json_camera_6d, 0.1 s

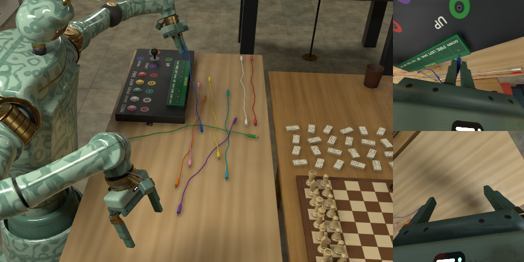R -123 217 1099, 30 84 45, -47 54 -70, 110. L -62 -356 2084, 34 92 21, 75 -40 53, 10. Base. Camera 1840, 1 -80 -60
{"right": {"position": [-0.123, 0.217, 1.099], "rotation": [0.833, -0.003, -0.553, -0.465, 0.537, -0.703], "gripper": 0.110}, "left": {"position": [-0.062, -0.356, 2.084], "rotation": [-0.565, 0.024, 0.825, 0.750, -0.402, 0.526], "gripper": 0.010}, "base": [0.000, 0.000, 0.000]}

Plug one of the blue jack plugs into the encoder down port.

{"right": {"position": [-0.123, 0.217, 1.099], "rotation": [0.833, -0.003, -0.553, -0.465, 0.538, -0.703], "gripper": 0.110}, "left": {"position": [-0.066, -0.349, 2.085], "rotation": [-0.565, 0.024, 0.825, 0.750, -0.401, 0.526], "gripper": 0.000}, "base": [0.000, 0.000, 0.000]}
